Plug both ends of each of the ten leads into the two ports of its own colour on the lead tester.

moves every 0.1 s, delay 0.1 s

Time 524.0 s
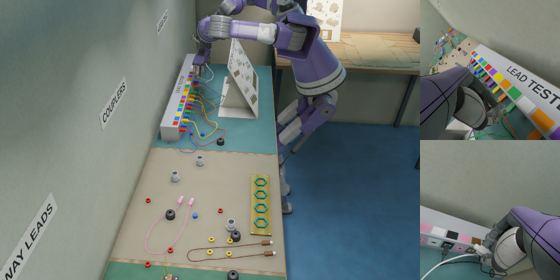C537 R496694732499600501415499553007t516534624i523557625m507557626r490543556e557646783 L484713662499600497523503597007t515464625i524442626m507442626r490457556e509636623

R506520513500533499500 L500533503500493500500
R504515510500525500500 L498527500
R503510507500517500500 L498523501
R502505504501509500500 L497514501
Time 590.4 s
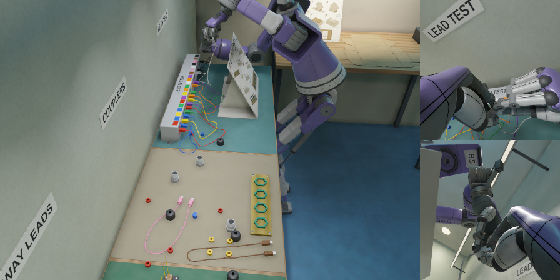C537 R500674692504497400504400504000t516536624i516556625m506545563r490543555e565711736 L502672688497600500591503542008t515465624i524442626m507442626r490460563e520603627

hold
Lr500500497
Rt502514495i502486494
Rt501505499i501495499 Lr500499497
Rt500499500i500501500
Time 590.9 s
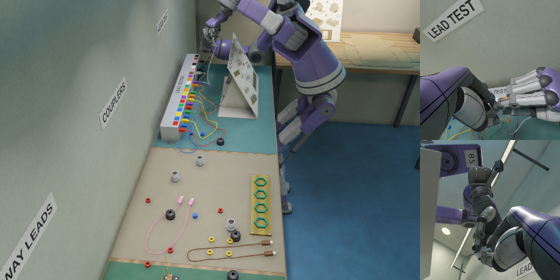C537 R500674692504497400504400504000t516535624i516556625m506545563r490543555e565711736 L502672688497600500591503542008t515465625i524442626m507442626r490459558e520603627

Rt500499500i500501500
Rt501498500i500502500 Lr500499499
Ri500502500
Rt500495500i499507500m500500502r500499502
Rt499495500i498508500m500501504r500499505 Lr500499499
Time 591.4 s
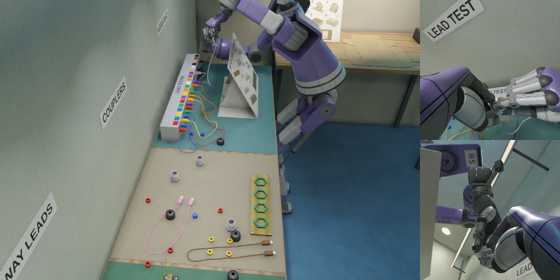C537 R500674692504497400504400504004t516533624i516559626m506545563r490543555e565711736 L502672688497600500591503542008t515465625i524443626m507442626r490458557e520603627

Rt499496500i499506500m500499505r500498508
Rm500498507r500498507
R500500501m500498506r500499505
R500500505m500501503
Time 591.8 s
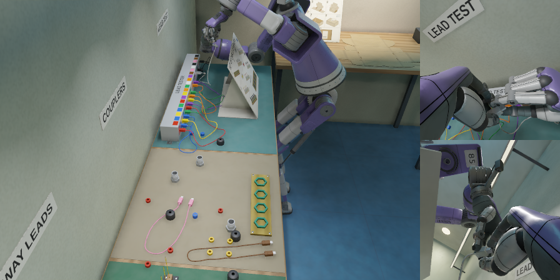C537 R500674692504497400504400504011t516528624i515566626m507544570r490540564e565711736 L502672688497600500591503542008t515466625i524443626m507442626r490457556e520603627

R499500510i500499500m500500502r500500502
R499500518m500500502
R498500525m500499503
R498500529
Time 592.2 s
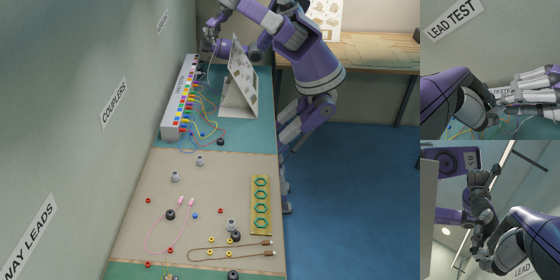C537 R500674697504497400504400504011t515528624i515565626m507544573r490540566e564710739 L502672688497600500591503542008t515466625i524443626m507442626r490457556e520603627

R498500529
R499501530
R499501530
R498501529
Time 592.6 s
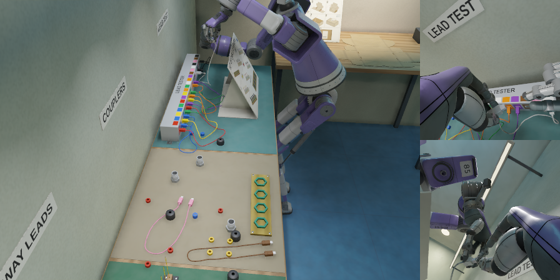C537 R499674710504497400504400504011t515528624i515565626m507543574r490540566e563707744 L502672688497600500591503542008t515466625i524443626m507442626r490457556e520603627

R498500527
R499500521e496492513
R499500515
hold
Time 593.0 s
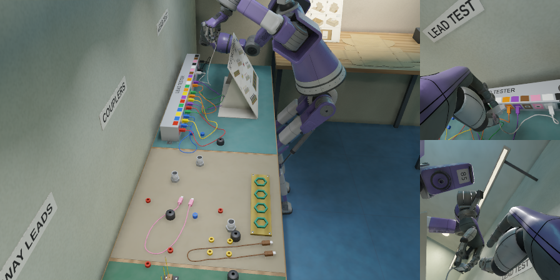C537 R498674720504496400504400504011t515528624i515565626m507543574r490540566e562704749 L502672688497600500591503542008t515466625i524443626m507442626r490457556e520602627

hold
hold
R500500500
Rt499496501i500506501m499500504
Rt499484502i500519502m499503520
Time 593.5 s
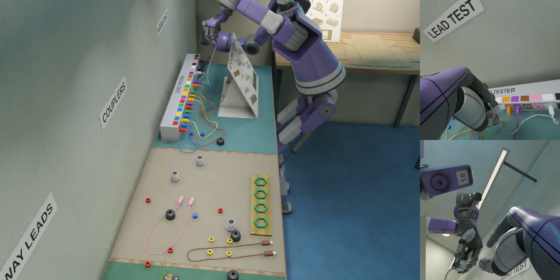C537 R498674721504497400504400504011t515528624i515565626m507543574r490540566e561704749 L502672688497600500591503542008t515466625i524443626m507442626r490457556e520602627

Rt499470501i502531501m498525542
Rt500466498i506532498m499549546
Rt501474496i506522496m500552529
Rt501486497i506511497m502542509
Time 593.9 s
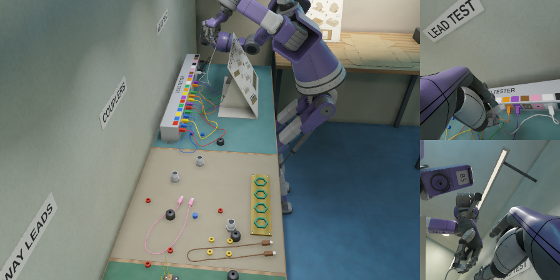C537 R498674721504497400504400504075t514497625i519599626m504576623r490540566e561704749 L502672688497600500591503542008t515466625i524443626m507442626r490457556e520602627

hold
hold
hold
Rt500503501i501497500m500496500 L497507495500495500500t502481493i498510496m499509496
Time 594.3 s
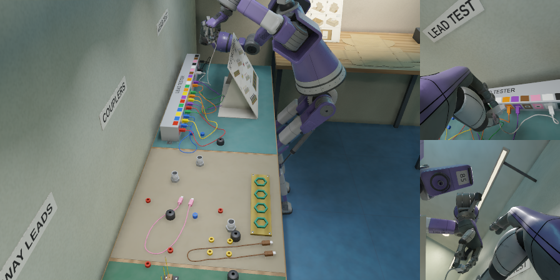C537 R498674721504497400504400504096t515488623i523604625m506606625r490540566e561704749 L502672688497600500591503542008t515466625i524443626m507442626r490457556e520602627

Rt500509501i501491500m500490500 L493516490500489500500t503479492i498512495m499510495
Rt500511501i500490500m500488500 L487529482500479500500
Rt500511500i500493499m500488500 L483539476500471500500t503478492m499511495e490520505
Rt499512500i500492499m500488500 L481545472500467500500
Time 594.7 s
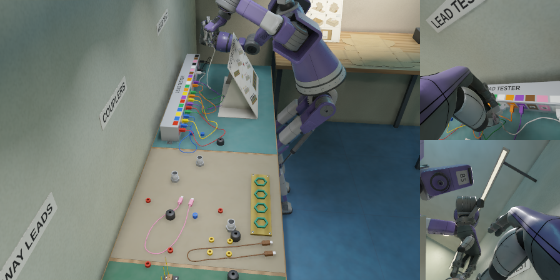C537 R498674721504497400504400504082t516497624i524593626m506595625r490540566e561704749 L498680682497600499580503560007t515465625i524443625m507442626r490457556e517608628

Rt499513500i500489500m500488500 L480545471500466500500
Rt500514500i500488500m500488500 L479546470500466500500
Rt500512500i500488500m500488500 L480546471500466500500
Rt500511500i500488500m500488500 L482546473500469500500
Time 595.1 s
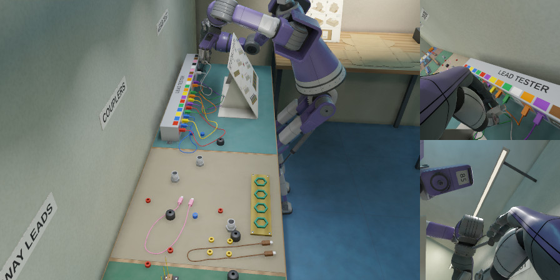C537 R498674721504497400504400504053t515512624i524581625m506580625r490540566e561704749 L490699670498600498543502590007t515465625i524443625m507442626r490457556e512622628

Rt500509500i500488500m500488500 L484545477500474500500e493533501
Rt500509500i500493500m500495500 L490541485500483500500
Rt500508500i500495500m500495500 L495535494500492501500
Rt500503500i500497500 L498531498
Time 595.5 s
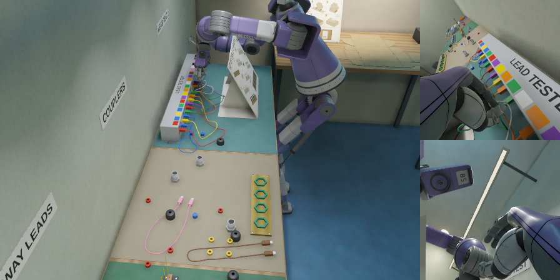C537 R498674721504497400504400504030t515524624i524569625m506569625r490540566e561704749 L485717662499600498512502599007t515465625i524443625m507443626r490457556e510635629

Ri500499500m501500500 L498526500
Rt501504499i500496499m500497499r500500499 L497516501500500500500e499518502
Rt500502500i500499500m500499500r500499500 L496506500e499514499
Rt501506499i500497499m500497499r500500499
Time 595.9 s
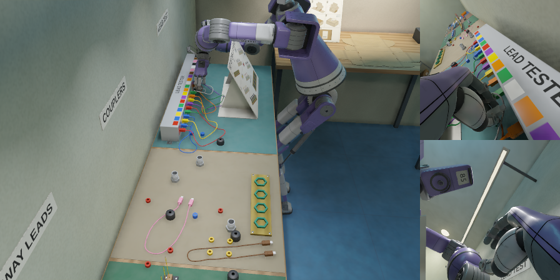C537 R498674721504497400504400504023t515528624i524565625m506566625r490540566e561704749 L484726662499600497511503599007t515465625i524443625m507443626r490457556e509642629

Rt501512497i499494499m500494498r500500497 L499499500
Rt500499500i500501500m500501500r500500501
Rm500502501
Rr500500502
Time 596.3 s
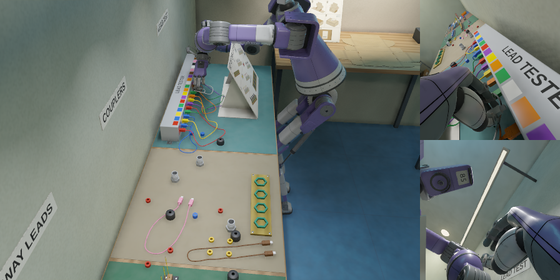C537 R498674721504497400504400504015t516533623i523563625m506563624r490540565e561704749 L483726662499600498511503599007t515465625i524443625m507443626r490457556e509642629

L499501500
L497501501501499499500
L495501501502499499500
L494501501502499500500
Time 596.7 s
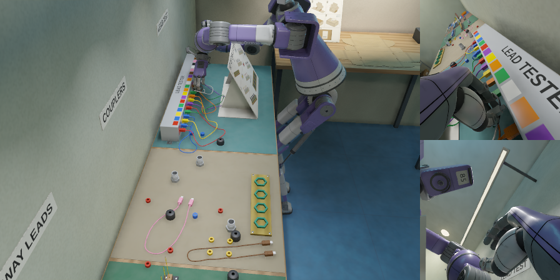C537 R498674721504497400504400504022t515528624i524566625m506565625r490540566e561704749 L482726663500600498510502599007t515465625i524443625m507443626r490457556e509643629

L494502501502500504500
L495502501501500508500e500503496
L497502500501500509500e500504493
L497501500501500508500
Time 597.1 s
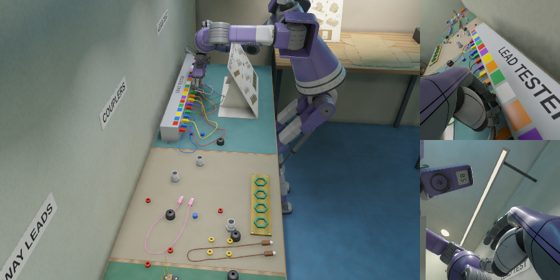C537 R498674721504497400504400504022t515528624i524566625m506565625r490540566e561704749 L481727663493600500510500600007t514465625i524443625m507443626r490457556e509644628

L496501500501500505500
hold
hold
L497499501500500499500
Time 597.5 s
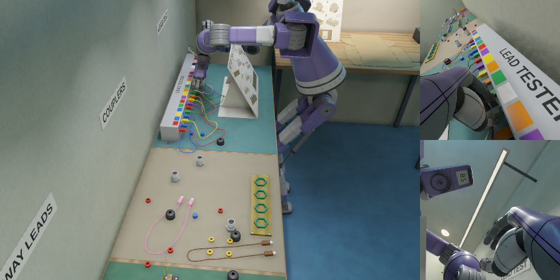C537 R499674721504497400504400504022t515528624i524566625m506565625r490540566e561704749 L480727663488599501509500600007t513465625i524444625m507442626r490457556e509644627

L499498500499500496500
L502497500499500492500
L505497500499500490500
L509498498498500493500
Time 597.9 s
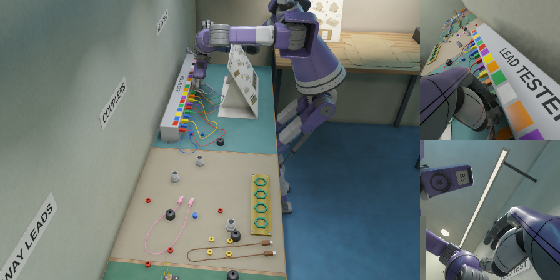C537 R498674721504497400504400504022t515528624i524566625m506565625r490540566e561704749 L481727663496600501509500600007t515466625i524444625m507443626r490457556e509644627

L510499497497499498500
L505499498
L500499500
hold
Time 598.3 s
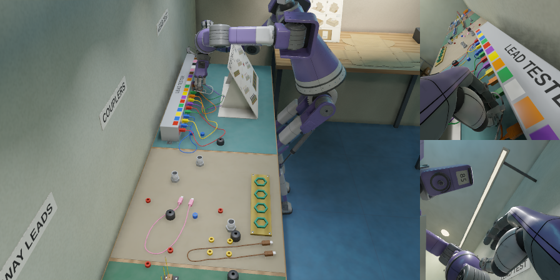C537 R498674721504497400504400504022t515528624i524566625m506565625r490540566e561704749 L484726662499600498508502600007t515466625i524444625m507443626r490457556e509645628

hold
hold
L499501500
L497501500
L495500501501500500500
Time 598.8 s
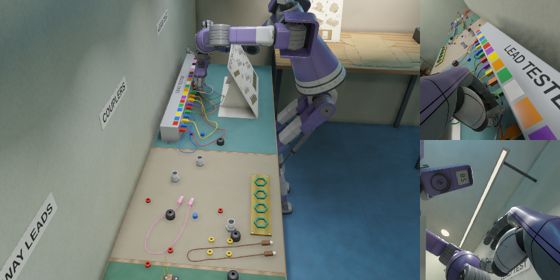C537 R498674721504497400504400504022t515528624i524566625m506565625r490540566e561704749 L484726662499600498508502600007t515466625i524444625m507443626r490457556e509645628

L493500502502500499500
L493500501
L494500501501500501500
L496501501501500506500
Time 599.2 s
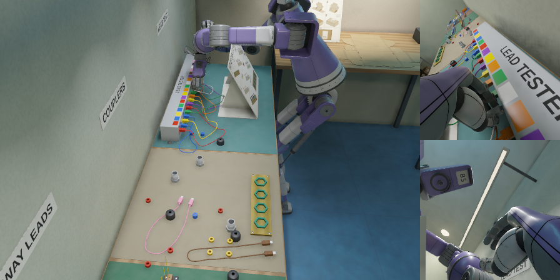C537 R498674721504497400504400504022t515528624i524566625m506565625r490540566e561704749 L481726662500600499508501600007t515466625i524444625m507443626r490457556e509645628

L497502500501500510500
L497502500501500510500
L496501500501500507500
L496500500501500504500
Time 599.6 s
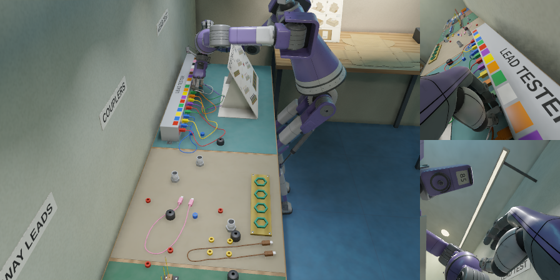C537 R499674721504497400504400504022t515528624i524566625m506565625r490540566e561704749 L480727663489599501508500600007t514465625i524444625m507443626r490457556e509645627

hold
hold
L497499500500500499500
L499498500499500496500
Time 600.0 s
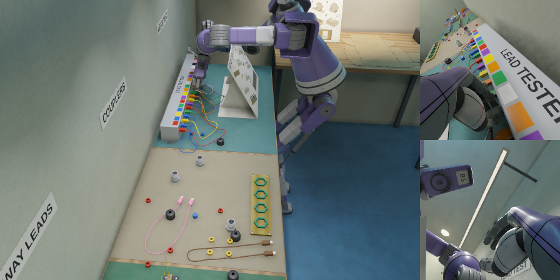C537 R499674721504497400504400504022t515528624i524566625m506565625r490540566e561704749 L480727663488599501508500600007t513465625i524444625m507442626r490457556e509645627

L502497500499500492500
L505497499498500490500
L508498498498500493500
L509498498498499498500
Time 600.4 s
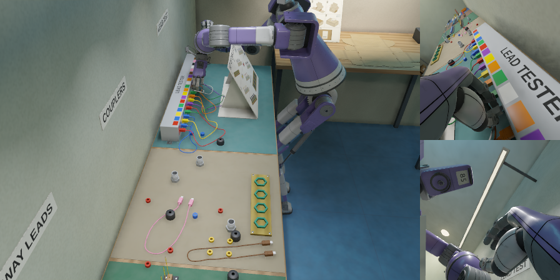C537 R498674721504497400504400504022t515528624i524566625m506565625r490540566e561704749 L482726662498600499508501600007t514465625i524444625m507443626r490457556e509645627

hold
L500500500
L498500500
hold
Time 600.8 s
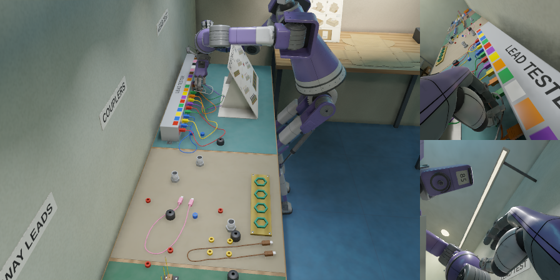C537 R498674721504497400504400504022t515528624i524566625m506565625r490540566e561704749 L484726662499600498508502600007t514465625i524444625m507443626r490457556e509645627

hold
hold
L498501500
L497501500
L495502501501501499500
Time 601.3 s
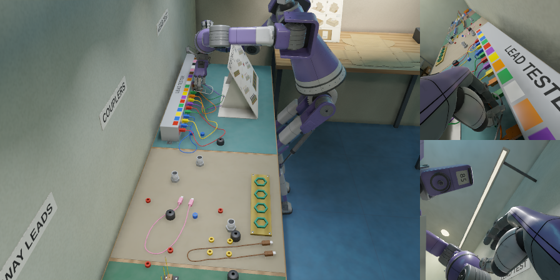C537 R498674721504497400504400504022t515528624i524566625m506565625r490540566e561704749 L483726662499600498507502600007t514465625i524444625m507443626r490457556e509645627

L494502501502501499500
L493502501
L494501501
L495502501501500505500
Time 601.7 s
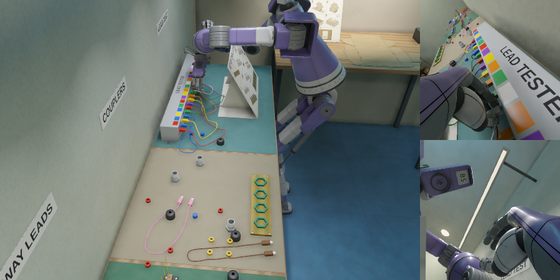C537 R498674721504497400504400504022t515528624i524566625m506565625r490540566e561704749 L481727662500600500508500600007t514466625i524444625m507443626r490457556e509646628

L497502500501500510500
L496502500501500511500
L496502501501500508500
L495501500
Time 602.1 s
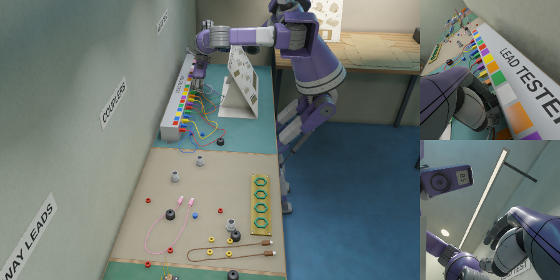C537 R499674721504497400504400504022t515528624i524566625m506565625r490540566e561704749 L480727662489599501508500600007t513465625i524444625m507443626r490457556e509646627

L495500500
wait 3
L495500499
L494501499
L494501500
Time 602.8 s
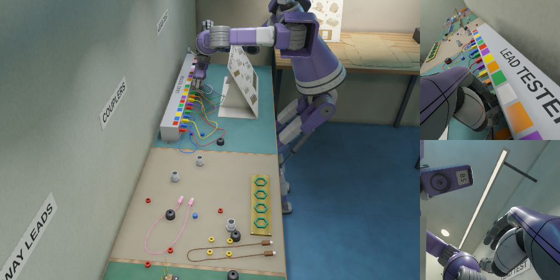C537 R499674721504497400504400504022t515528624i524566625m506565625r490540566e561704749 L480728662488599501508500600007t513465625i524444625m507443626r490457556e509646626

L494501501
hold
L494500501
L494499500
